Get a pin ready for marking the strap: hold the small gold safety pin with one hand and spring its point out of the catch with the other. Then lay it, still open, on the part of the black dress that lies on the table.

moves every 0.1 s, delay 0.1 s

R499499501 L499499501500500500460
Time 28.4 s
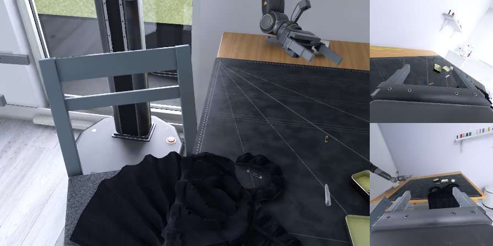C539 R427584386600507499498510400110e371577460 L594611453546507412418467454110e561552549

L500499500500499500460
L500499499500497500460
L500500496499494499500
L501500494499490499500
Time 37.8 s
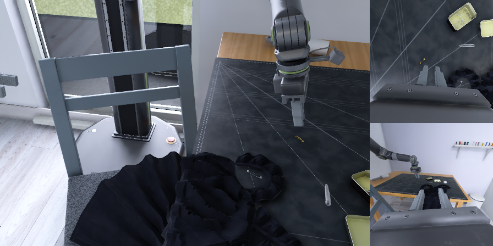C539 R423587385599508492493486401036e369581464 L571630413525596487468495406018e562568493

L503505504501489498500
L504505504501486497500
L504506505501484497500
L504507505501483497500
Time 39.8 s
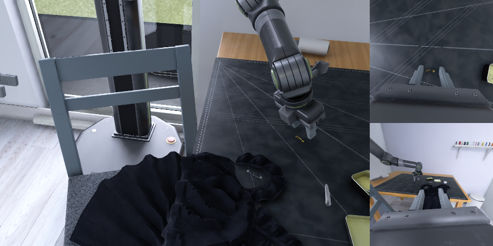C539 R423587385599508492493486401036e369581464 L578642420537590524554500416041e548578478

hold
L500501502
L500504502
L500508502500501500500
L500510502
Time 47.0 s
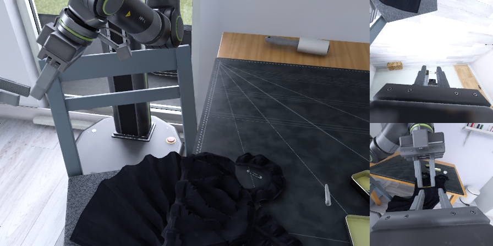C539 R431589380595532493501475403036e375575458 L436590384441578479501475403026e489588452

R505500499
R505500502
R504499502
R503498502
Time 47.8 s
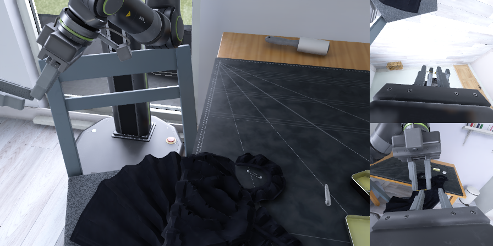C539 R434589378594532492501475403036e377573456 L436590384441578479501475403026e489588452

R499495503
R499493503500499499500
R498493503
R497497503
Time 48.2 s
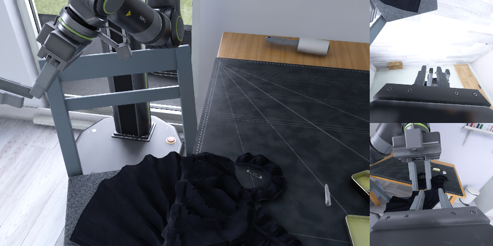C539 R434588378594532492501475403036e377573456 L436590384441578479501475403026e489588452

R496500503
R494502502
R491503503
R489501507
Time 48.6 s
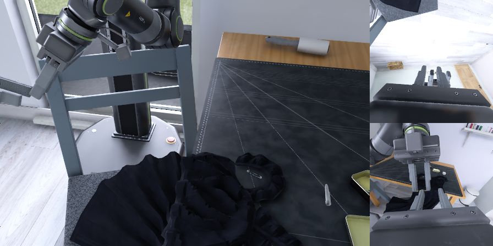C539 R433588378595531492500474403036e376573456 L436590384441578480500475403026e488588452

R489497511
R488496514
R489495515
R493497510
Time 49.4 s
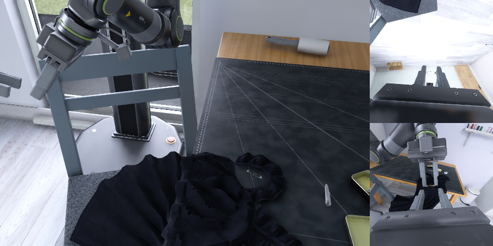C539 R426587384595531493501475403036e373578461 L436590384441578479501475403026e489588452

hold
R495497502 L504501501499501498500
R490496502 L510504500499502496500
R484494502 L519509498498504494500
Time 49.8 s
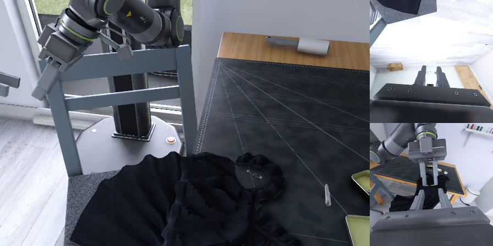C539 R425586384595531493501475403036e372578461 L437591384443579479499474403026e489588452

R480492503 L527514497497506491500
R483493503 L535517497497508488500
R488496503 L540519496496509486500
R495497502 L542520495496509485500
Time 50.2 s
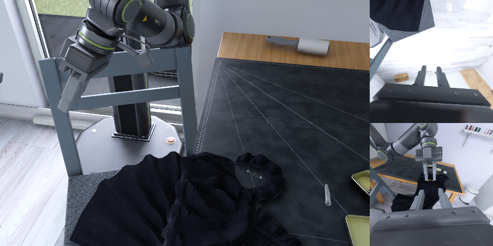C539 R417584384595531493501475403036e367578461 L450597382453586481485472405026e496588452

L543520495496509485500
L543520495496510485500
L542520495496510485500
R499499502 L542519494495509485500
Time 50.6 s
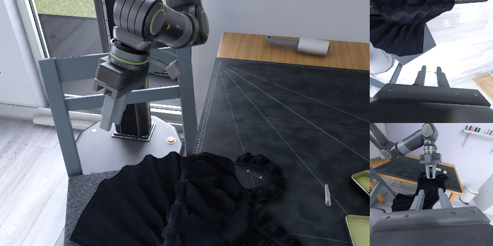C539 R417584384595531493501475403036e366578461 L470607379471594482465472411026e504587452

L542519494495509485500
L542519495496509485500
L541519494496509485500
L542518494496510485500
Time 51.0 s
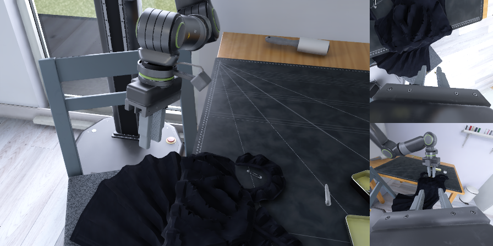C539 R417584384595531493501475403036e366578461 L489616377490597479447477419026e511587455

L542518494495510485500
L542518494495509485500
L541518495496509485500
L541518494496509485500
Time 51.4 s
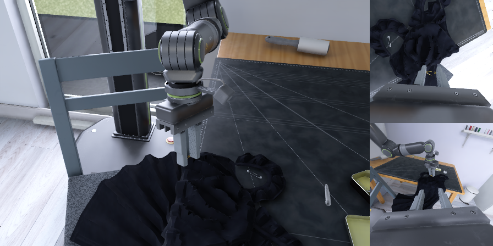C539 R417584384595532493501475403036e366578461 L508625374508596473431486429026e516588458

L539518494495509486500
L535520496496507488500
L530521497497506491500
L522521498498504494500
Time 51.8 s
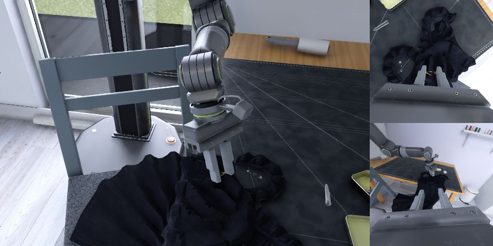C539 R417584384595532493501475403036e366578461 L524634371523591467421498439026e520589462

L514521499
L507519500499500499500
L503515501
L501510502
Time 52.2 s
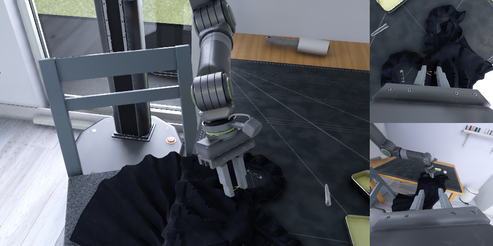C539 R417584384595532493501475403036e366578461 L530643370526590465419500441026e521589463

L500507501
L499504501
L499502501
hold
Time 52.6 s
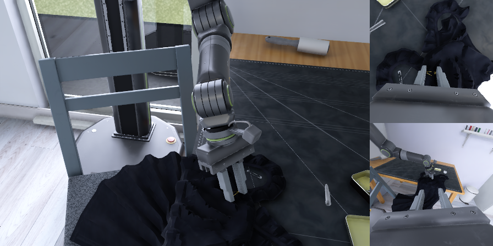C539 R417584384595532493501475403036e366578461 L531647370526590465419500441026e520589463

hold
hold
hold
L499498501500500500514
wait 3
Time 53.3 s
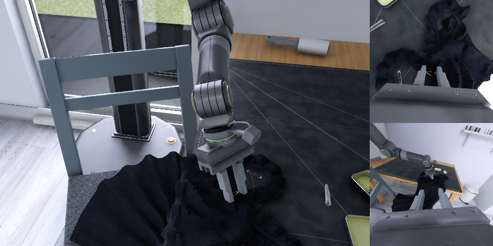C539 R417584384595531493501475403036e366578461 L531647370526590465419500441034e520589463

hold
hold
hold
L499496502
L499492503
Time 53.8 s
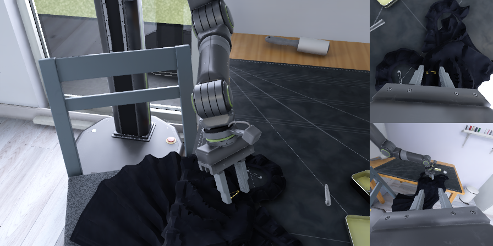C539 R417584384595531493501475403036e366578461 L531647370526590465419500441040e520589463

L498485504
L497477506
L495470507
L495468508
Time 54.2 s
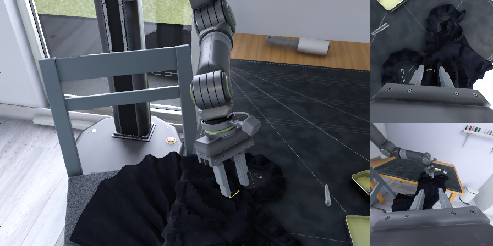C539 R417584384595531493501475403036e366578461 L530641372526590464419500441040e522589465

L496473506
L497482504
L498491503
hold
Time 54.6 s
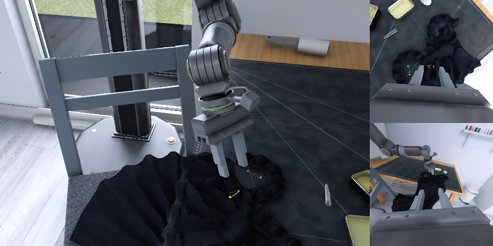C539 R417584384595531493501475403036e366578461 L528630374526590464419500441040e525589466

L499499501
hold
hold
hold
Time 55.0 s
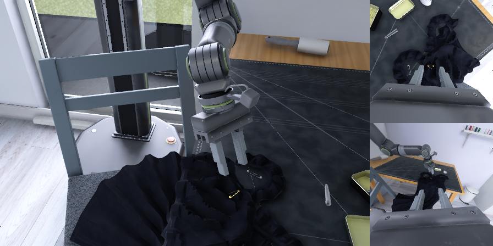C539 R417584384595531493501475403036e366578461 L528629374526590465419500441040e525589466

hold
hold
hold
hold
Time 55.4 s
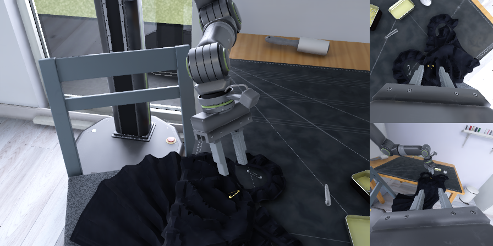C539 R417584384595531493501475403036e366578461 L528629374526590465419500441040e525589466

done
